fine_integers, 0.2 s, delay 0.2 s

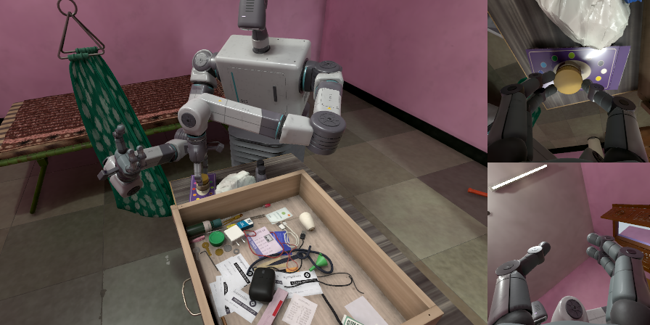R 773 -111 307, 18 47 86, 36 79 -50, 56, tips 0 -37 146, 12 36 146, -12 36 147. L 578 -47 69, -1 -4 -100, 91 41 -2, 38, tips 0 28 145, 12 -28 147, -12 -26 147. Camera 1211 411 673, -74 -34 -58, -41 91 -3
77328,-11058,30732,-5246,787,-4103,5595,0,-3733,14578,1152,3561,14627,-1152,3582,14667,57830,-4736,6917,17011,26249,-589,3764,0,2794,14539,1151,-2805,14662,-1151,-2556,14671

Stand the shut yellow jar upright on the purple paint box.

77330,-11062,30728,-5249,786,-4101,5628,0,-3731,14584,1152,3591,14631,-1152,3671,14670,57818,-4727,6912,17010,26249,-583,5763,0,3830,14541,1152,-3710,14664,-1152,-3665,14676
